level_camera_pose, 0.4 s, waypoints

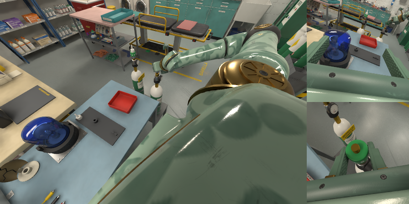R 26 404 558, -29 64 71, 93 0 38, 39. L -464 335 -40, 25 7 97, 97 -4 -25, 110. Base. Camera 573, 0 82 58, 100 0 0
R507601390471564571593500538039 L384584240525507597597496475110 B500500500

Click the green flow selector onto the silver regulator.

R507601389471564571593500538023
